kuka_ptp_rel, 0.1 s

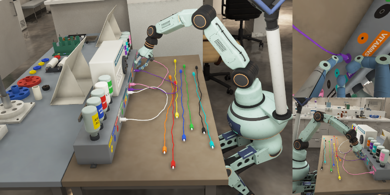R joints 52 20 87 35 44 -50, 466 -437 64, 44 -16 -89, 83 -30 46, 12, tips 0 -4 149, 16 10 109, -17 9 108. Torso joints 12. Base. Camera 819 1266 767, -19 -86 -47, -96 26 -9

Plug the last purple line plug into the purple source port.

PTP_REL {A1 -0.18, A2 0.34, A3 -0.97, A4 -0.48, A5 0.42, A6 0.73}
GRIP(10.0)
